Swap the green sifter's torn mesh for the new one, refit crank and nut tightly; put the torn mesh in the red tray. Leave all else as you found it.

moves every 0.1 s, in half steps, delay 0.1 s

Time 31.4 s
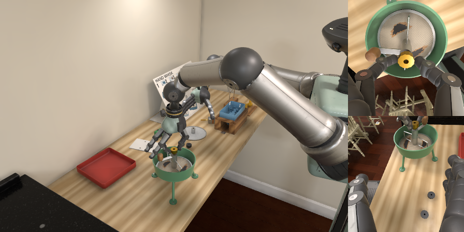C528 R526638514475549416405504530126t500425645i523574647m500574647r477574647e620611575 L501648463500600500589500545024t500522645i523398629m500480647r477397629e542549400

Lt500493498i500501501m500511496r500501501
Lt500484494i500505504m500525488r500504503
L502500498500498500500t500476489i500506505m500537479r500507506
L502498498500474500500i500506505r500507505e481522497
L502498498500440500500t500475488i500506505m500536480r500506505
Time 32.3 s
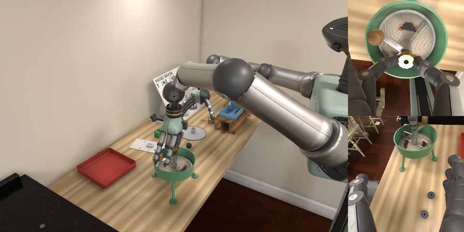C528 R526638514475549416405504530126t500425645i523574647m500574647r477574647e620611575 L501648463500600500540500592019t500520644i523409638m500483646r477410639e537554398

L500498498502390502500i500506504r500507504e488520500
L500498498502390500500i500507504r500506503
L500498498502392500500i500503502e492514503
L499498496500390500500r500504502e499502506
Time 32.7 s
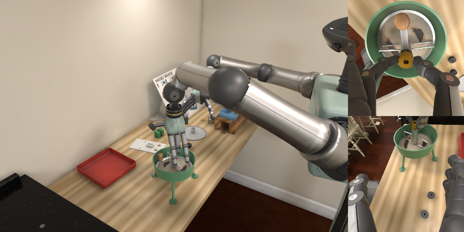C528 R526638514475549416405504530126t500425645i523574647m500574647r477574647e620611575 L501648463500600500460500592019t500520644i523417643m500483646r477417643e534559396

L499498496500390502500i500501500r500504502e501496508
L499498496500392502500i500500499r500504502e501498506
L499498496502392502500e499502504
L497498496502392502500i500502501e499504504
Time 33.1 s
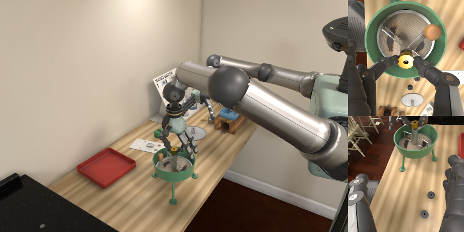C528 R526638514475549416405504530126t500425645i523574647m500574647r477574647e620611575 L501648463500600500406500533019t500519644i523418643m500482646r477421645e534559396

L497498496502390500500i500505502r500501500e499504504
L499498496500390500500e499504506
L499498494500390502500e503496506
L499498494500390502500
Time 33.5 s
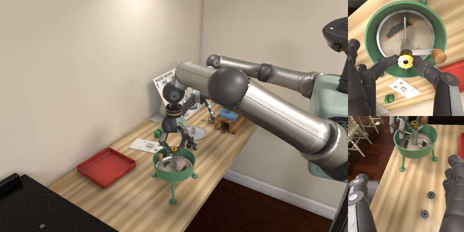C528 R526638514475549416405504530126t500425645i523574647m500574647r477574647e620611575 L501648463500600500412500453019t500519644i523422645m500482646r477422645e534559396

L499498494500392502500e501500504
L499498494500390502500e501500504
L501498494500390502500e501500504
L499498494502390500500e499502504
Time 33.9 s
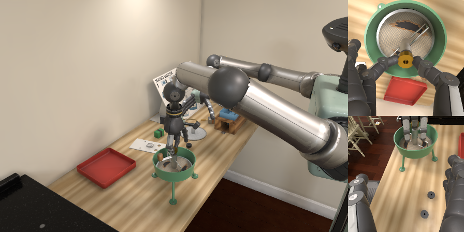C528 R526638514475549416405504530126t500425645i523574647m500574647r477574647e620611575 L501648463500600500474500403019t500519644i523422645m500482646r477422645e534559396

L501498494500390500500e501498506
L501498494500390500500e499502506
L501498494500390502500e501500506
L501498494500394502500
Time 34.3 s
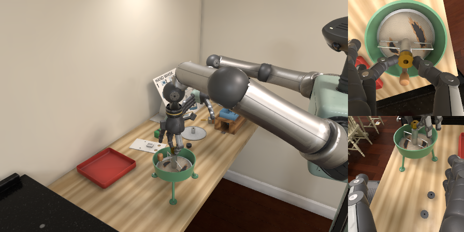C528 R526638514475549416405504530126t500425645i523574647m500574647r477574647e620611575 L501648463500600500561500421019t500519644i523422645m500482646r477422645e534559396

L501498494500426500500e497508505
L501498494500470500500
hold
hold
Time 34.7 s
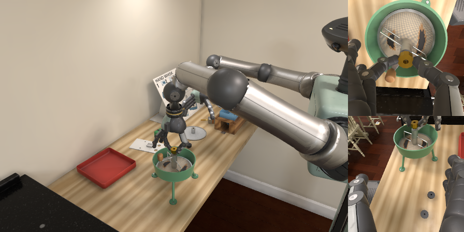C528 R526638514475549416405504530126t500425645i523574647m500574647r477574647e620611575 L501647463500600500584500445019t500519644i523422645m500482646r477422645e534559396

Lt500480491m500532484
L501498494500504498500t500491497m500515495
Lt500501500m500500501
L501498494500506500500m500499500
L501500494500514500500t500501500
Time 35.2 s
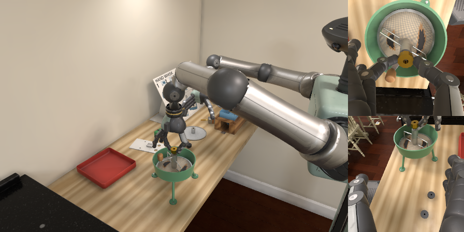C528 R526638514475549416405504530126t500425645i523574647m500574647r477574647e620611575 L501647463500600500583500444022t500520644i523422645m500480647r477422645e534559396

L501500496500528500500m500500499
L502498498500550500500t500502500m500499499
L502498498500572500500t500504500m500498499
L502498498500594500500m500497499e512480514
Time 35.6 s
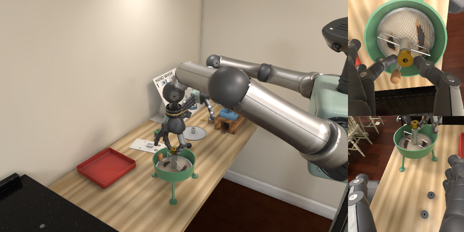C528 R526638514475549416405504530126t500425645i523574647m500574647r477574647e620611575 L501647462500600500564500423026t500522644i523422645m500478646r477422645e534558395

L502500498498608500500t500502500
L502498498500614500500i500498499m500499500r500498499
L502498500500614498500t500501500i500488494r500488494e517478517
L500498498500614500500i500486493r500484491
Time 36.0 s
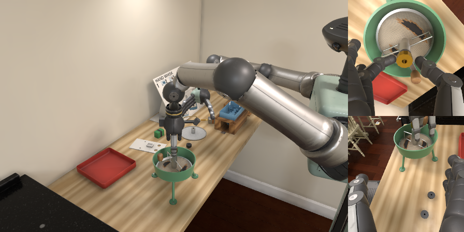C528 R526638514475549416405504530126t500425645i523574647m500574647r477574647e620611575 L501647462500600500489500401031t500524644i523422645m500476646r477421645e537554397

L500498498500612500500t500502500i500486492r500484490e506496509
L502500498500612500500i500487491m500499501r500487491e495508505
L500500498500614500500i500489492r500490493e497506507
L500498498500616500500i500492493e499502508
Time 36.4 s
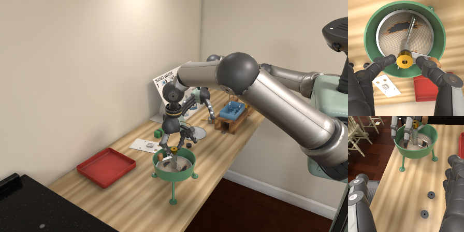C528 R526638514475549416405504530126t500425645i523574647m500574647r477574647e620611575 L501647462500600500417500444033t500526644i523404635m500475646r477403634e539551398

L502498500500616500500i500495496r500497497e499504508
L502498500500616500500e495508505
L502498500500616500500r500497497
L502498498500616500500r500497498e499502506
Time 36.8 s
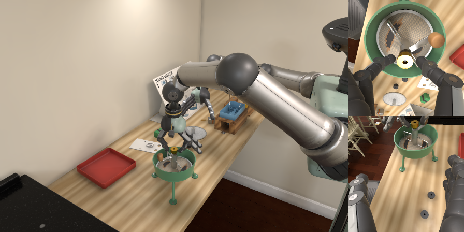C528 R526638514475549416405504530126t500425645i523574647m500574647r477574647e620611575 L501647463501600500404501527034t500526644i523397629m500475647r477401632e539552399

L504498497500618500500e494508503
L502500498500616500500r500497497e492510503
L502500500500616500500
L504498499500614500500r500499499e499502506
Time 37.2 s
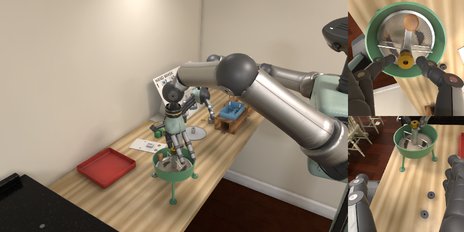C528 R526638514475549416405504530126t500425645i523574647m500574647r477574647e620611575 L501648463501600500459500591034t500526644i523397629m500475647r477398630e539552399

L504498497500616500500e496506503
L501500496500616500500e499502504
L502498498500616500500e501502506
L504498497500616500500
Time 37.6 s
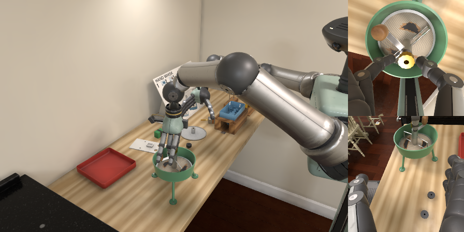C528 R526638514475549416405504530126t500425645i523574647m500574647r477574647e620611575 L501647463501600500544500590034t500526644i523397629m500475647r477397629e539551399

L504498497500610500500
L502496498500574500500
L502498498500528500500
hold
